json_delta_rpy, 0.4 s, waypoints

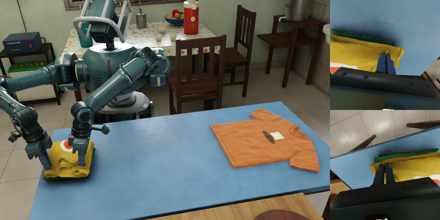R 503 -220 862, 7 14 -99, -99 -7 -8, 7. L 497 -94 863, 10 -17 -98, 99 6 9, 3. Base. Camera 1337 203 1578, -86 3 -52, 5 100 -4

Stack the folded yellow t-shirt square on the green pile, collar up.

{"right": {"position": {"x": 1.6, "y": 0.0, "z": 1.9}, "rotation": {"roll": 0.1, "pitch": -0.1, "yaw": 0.0}, "grip": 0.07}, "left": {"position": {"x": 2.7, "y": 0.9, "z": 2.2}, "rotation": {"roll": 0.0, "pitch": -0.1, "yaw": 0.0}, "grip": 0.01}, "base": {"forward": 0.0, "left": 0.2, "turn_left": 0.0}}
